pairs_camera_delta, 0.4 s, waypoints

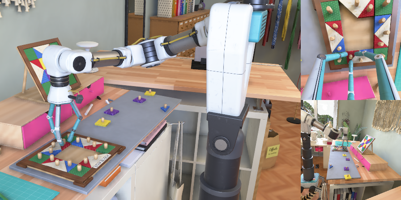R -302 139 1096, -4 93 35, -86 14 -48, 27, tips 0 -19 200, 18 10 199, -17 10 199. Base. Camera 572, 4 -93 -36

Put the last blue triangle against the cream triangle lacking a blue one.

position x=+25 y=-41 z=+11 grip=-1 thumb thumb_x=+0 thumb_y=+0 thumb_z=+0 index index_x=+0 index_y=+0 index_z=+0 middle middle_x=+0 middle_y=+0 middle_z=+0 | base forward=-1 left=+0 turn_left=+0.0
